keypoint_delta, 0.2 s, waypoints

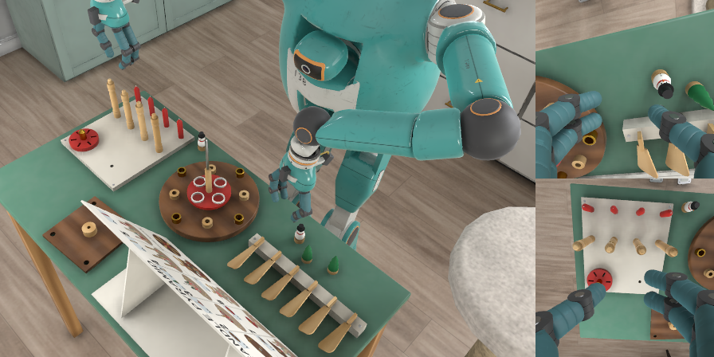R -300 733 998, 0 100 0, 79 0 -61, 36, tips 0 -27 145, 12 26 146, -12 26 146. L 82 904 726, -13 99 0, 51 7 -86, 43, tips 0 31 145, 12 -30 146, -12 -30 146. Base. Camera 976, 3 75 66, 100 -4 0

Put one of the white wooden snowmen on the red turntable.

R500500500497500502504500497t500501500i500500500m500501500 L500500500502500496498499504t500500500i500500500m500500500 B500500500
